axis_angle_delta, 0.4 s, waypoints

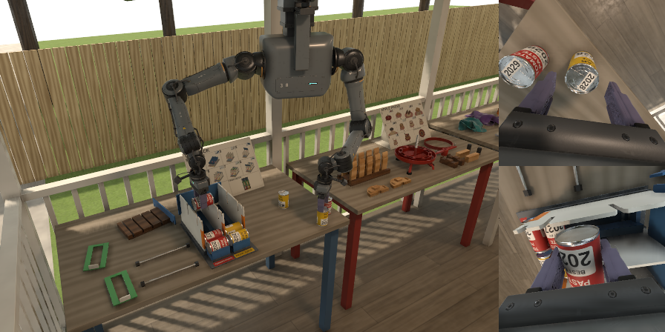R 345 -491 1013, 0 0 -100, -92 -40 0, 53. L 295 77 911, -1 -1 -100, 86 -51 0, 74. Base. Camera 1746 -396 1872, -89 8 -44, 11 99 -4

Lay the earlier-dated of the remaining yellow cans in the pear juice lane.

right position: 0.0 0.0 -7.3; rotation: 0.83 -0.43 0.36 0.3; gripper: 4.2
left position: 0.0 0.0 -2.6
